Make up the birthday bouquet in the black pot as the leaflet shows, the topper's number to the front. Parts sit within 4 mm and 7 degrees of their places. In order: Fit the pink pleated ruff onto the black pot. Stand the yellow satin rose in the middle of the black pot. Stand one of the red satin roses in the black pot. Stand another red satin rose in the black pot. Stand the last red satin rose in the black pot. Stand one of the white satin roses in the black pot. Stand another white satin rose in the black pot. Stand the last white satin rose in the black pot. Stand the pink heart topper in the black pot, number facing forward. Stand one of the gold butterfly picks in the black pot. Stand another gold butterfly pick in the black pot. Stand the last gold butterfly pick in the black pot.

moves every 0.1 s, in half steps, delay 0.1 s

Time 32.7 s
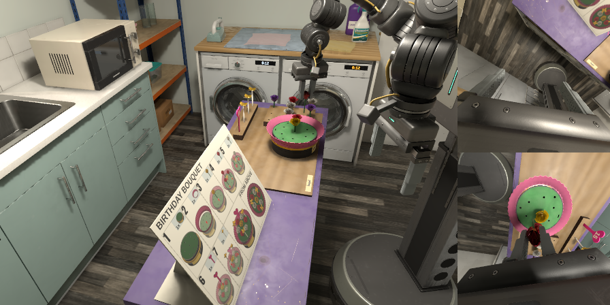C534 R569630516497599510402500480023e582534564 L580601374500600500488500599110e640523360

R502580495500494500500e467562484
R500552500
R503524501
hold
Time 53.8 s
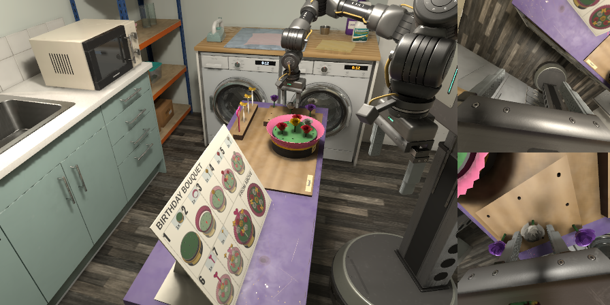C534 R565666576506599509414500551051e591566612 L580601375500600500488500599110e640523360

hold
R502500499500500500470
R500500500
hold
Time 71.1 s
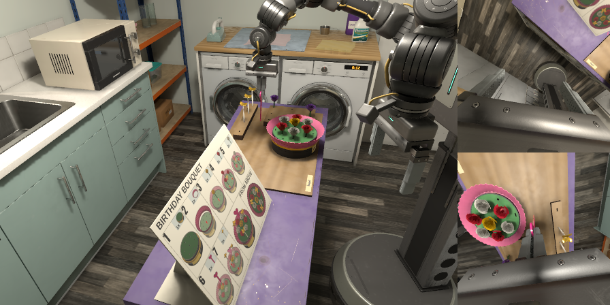C534 R532631532499600500403499526002e577547571 L580601375500600500488500599110e640523360

R555508476
R526522489
R505520497
hold
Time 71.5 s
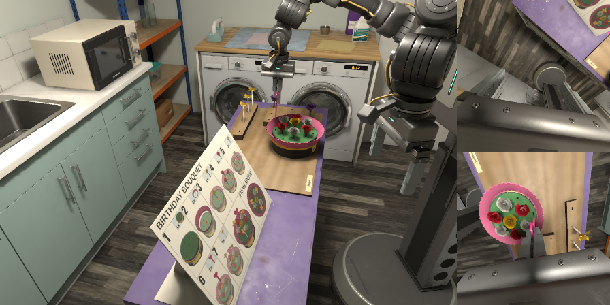C534 R543631526499600500403499526002e579545574 L580601375500600500488500599110e640523360

hold
hold
hold
R498518501
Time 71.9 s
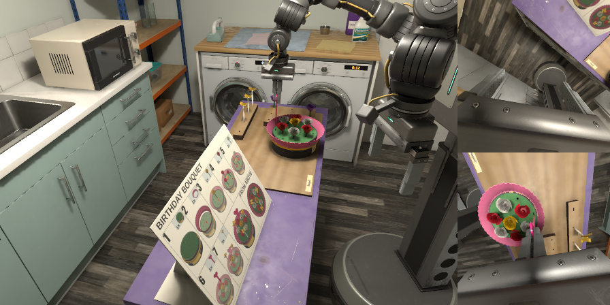C534 R543633526500600500403500526002e578546574 L580601374500600500488500599110e640523360

R496534500
R496536500
R497522499
R506510499
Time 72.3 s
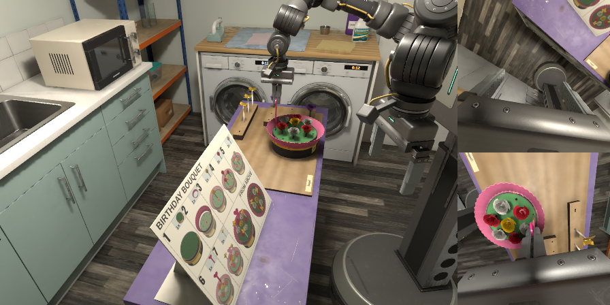C534 R543637526500600500403500526002e577549574 L580601375500600500488500599110e640523360

R512504498
R516504496
R514506497
R506506499
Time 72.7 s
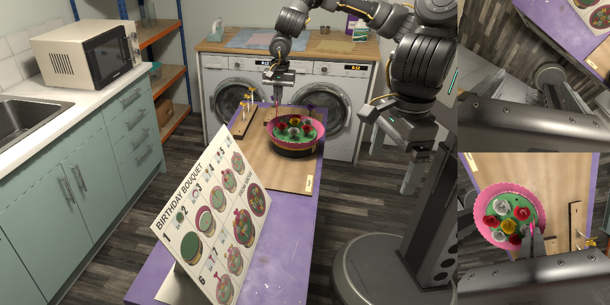C534 R544639526498600500403498526002e577549574 L580601375500600500488500599110e640523360

R500508500
R498508501
hold
hold
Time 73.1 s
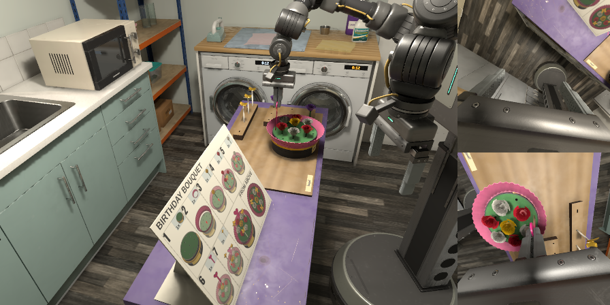C534 R544640526499600500403499526003e577550574 L580601375500600500488500599110e640523360

hold
R498506501
R496514502
R496528502
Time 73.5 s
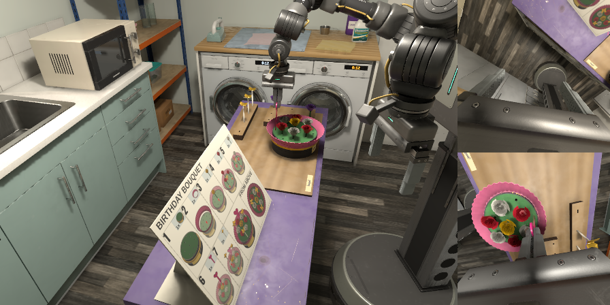C534 R544641526500600500403500526002e576551574 L580601375500600500488500599110e640523360

R498536501
R498534501
R500528500500500500516
R500516500
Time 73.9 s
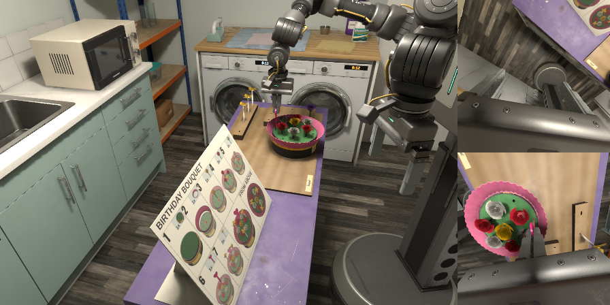C534 R543647526500600500403500526002e575555574 L580601375500600500488500599110e640523360

hold
hold
R500496500
R500480500
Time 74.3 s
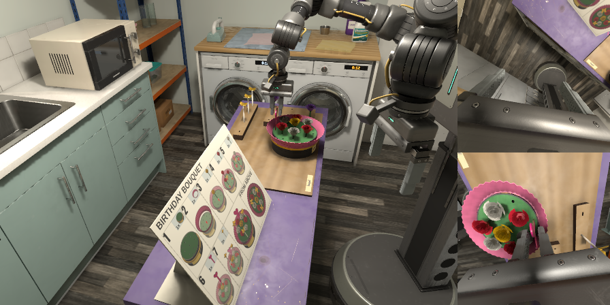C534 R543649526500600500403500526018e574556574 L580601375500600500488500599110e640523360

R496464505500500500533
R478460527
R456468555
R437488578
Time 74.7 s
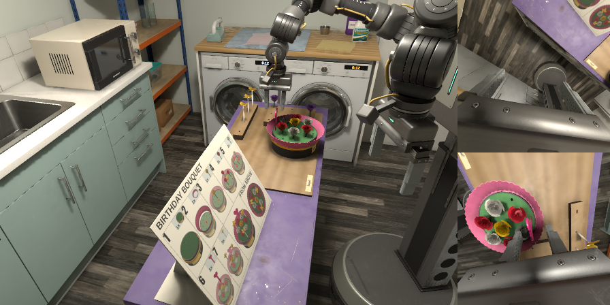C534 R541642529500600500403500526051e576553575 L580601374500600500488500599110e640523360

R428506590
R421518596
R421518596
R421518596
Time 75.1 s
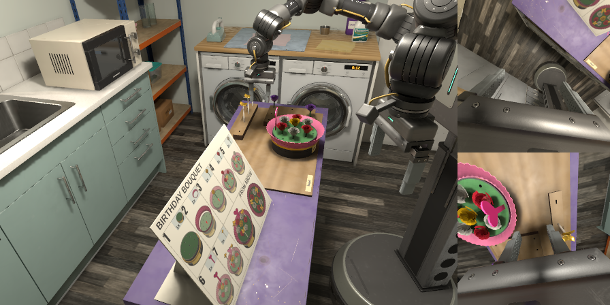C534 R527643546501600500403501526051e576554578 L580601375500600500488500599110e640523360

R426518591
R441526569
R463530542
R482524518
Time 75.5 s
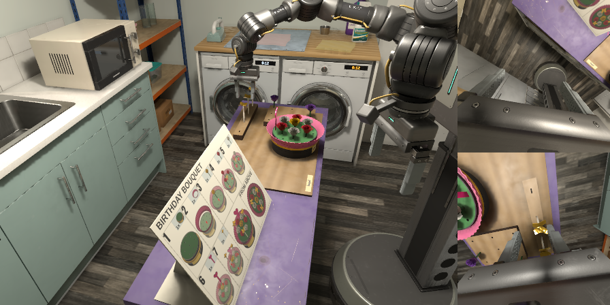C534 R514647561501600500403501526051e573560575 L580601375500600500488500599110e640523360

R494510505
hold
hold
hold
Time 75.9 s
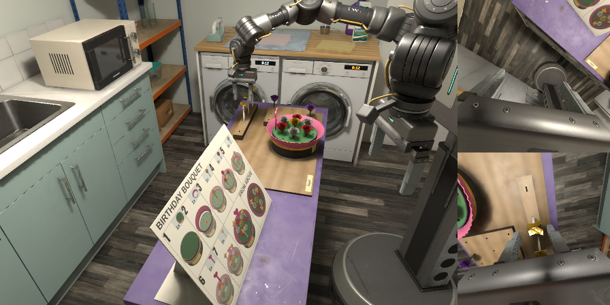C534 R513650562500600500403500526051e572563573 L580601375500600500488500599110e640523360

R500518500
R500538500
R503550501e494540505
R502546499e495542507
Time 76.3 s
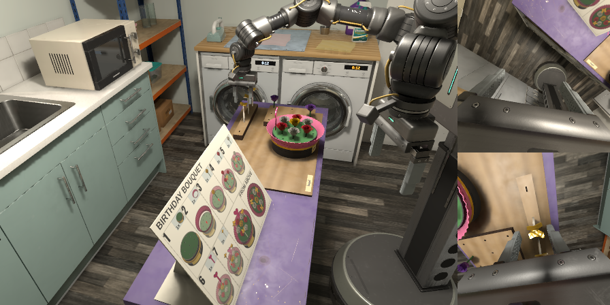C534 R513654562500600500403500526051e572565574 L580601375500600500488500599110e640523360

R503532501e497532506
Re499514503
hold
R502498499500500500478
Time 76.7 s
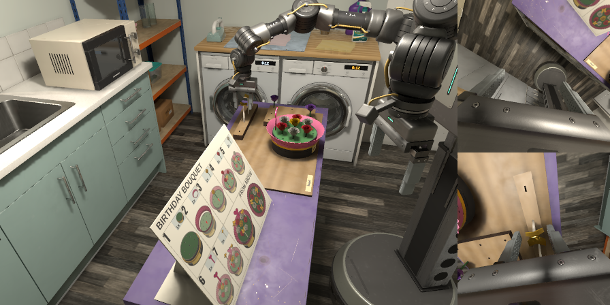C534 R513659562500600500403500526051e571571574 L580601375500600500488500599110e640523360

hold
R500500500
hold
hold
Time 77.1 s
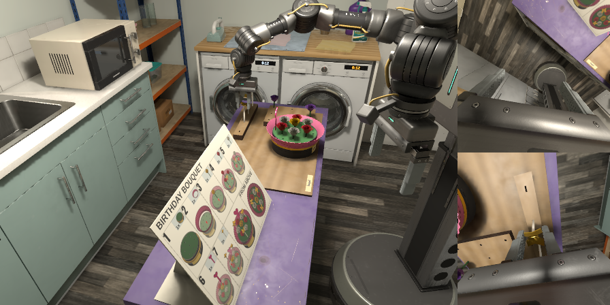C534 R513659562500600500403500526034e571571574 L580601375500600500488500599110e640523360

hold
R500498500500500500495
R500482500
R500462500
R504436498
R510420493
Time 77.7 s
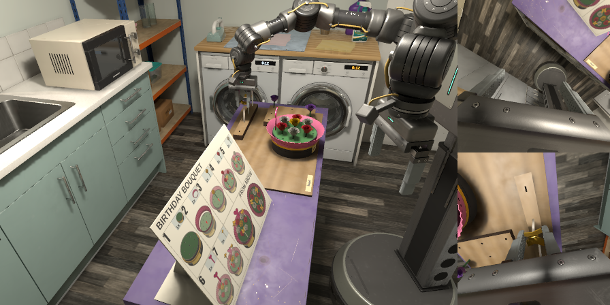C534 R513656562500600500403500526033e572569574 L580601375500600500488500599110e640523360

R534418475
R561430457
R581444444500500500500e531440547
R592452438e533442541
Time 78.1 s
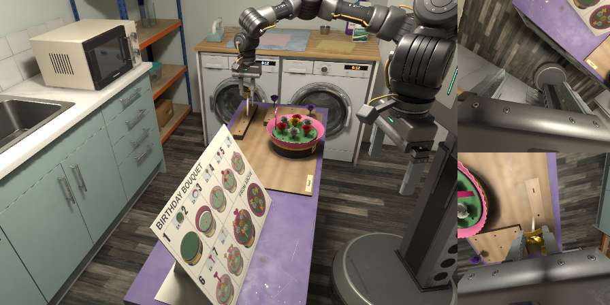C534 R518642558500600500403500526033e575558579 L580601374500600500488500599110e640523360

R596458434e530444527
R595460432e526448516
R595460432e523452506
R595460432e520458499
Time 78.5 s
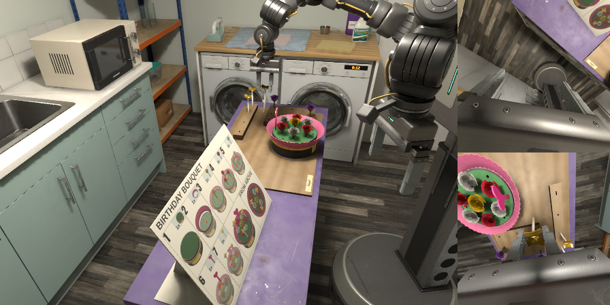C534 R536633546499600500403499526033e581548585 L580601375500600500488500599110e640523360

R595462432e521452489
R595462432e519450481
R595460432
R597464431
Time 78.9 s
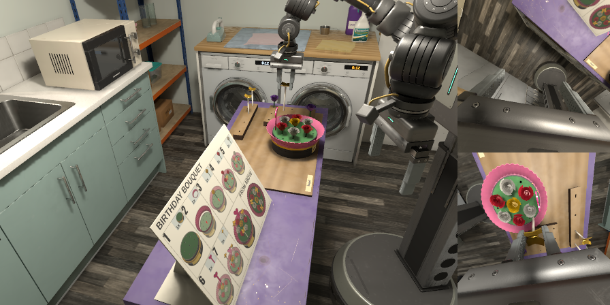C534 R554626534499600500403499526033e585538584 L580601375500600500488500599110e640523360

R597482431
R592508434
R569548450
R544576468
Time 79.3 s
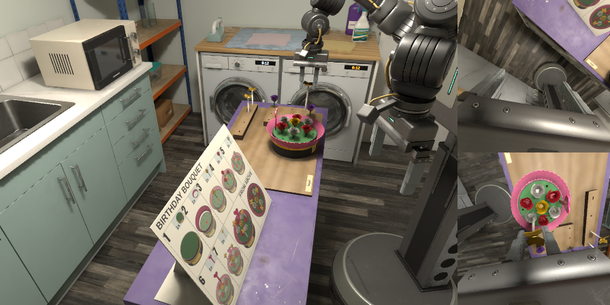C534 R572622521499600500403499526033e586534579 L580601375500600500488500599110e640523360

R521574484e470540477
R506552495
R500524500
hold
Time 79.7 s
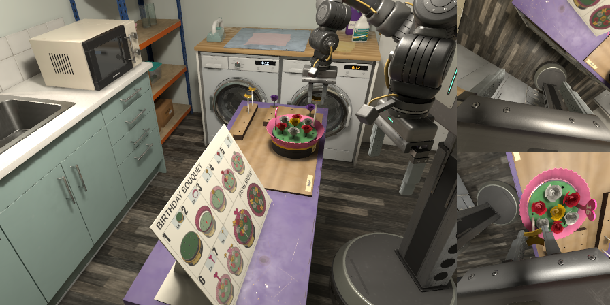C534 R577634517500600500403500526033e581540573 L579601375500600500488500599110e640523360

hold
hold
R500500500
R500506500
